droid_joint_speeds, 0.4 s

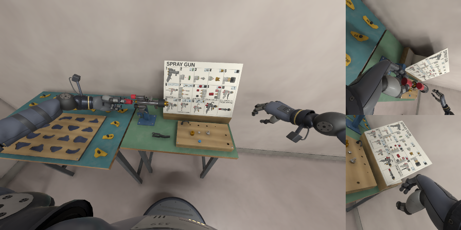R joints 52 85 -62 111 85 -24 -18, 546 -362 972, 41 1 -91, 72 61 33, 30, tips 15 24 125, 24 69 126, 6 69 125, -10 40 66, -22 39 59. L joints 37 78 -46 95 144 -45 46, 529 296 1019, 3 -100 -1, -76 -2 65, 15, tips 15 -31 125, 24 -60 126, 6 -61 125, -10 -43 56, -22 -42 51. Torso joints 683. Base. Camera 129 10 1393, 67 8 -74, 12 -99 0

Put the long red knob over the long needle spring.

[0.00, 0.00, 0.00, 0.00, 0.00, 0.00, 0.00, 0.69, 0.000, 0.000, 0.000, 0.000, 0.000, 0.000, 0.000, 0.000, 0.000, 0.000, 0.000, 0.000, 0.000, 0.000, 0.000, -0.03, 0.02, -0.01, 0.11, -0.02, 0.18, 0.08, 1.00, 0.000, 0.000, 0.000, 0.000, 0.000, 0.000, 0.000, 0.000, 0.000, 0.000, 0.000, 0.000, 0.000, 0.000, 0.000, 0.000, 0.000, 0.000, 0.000]
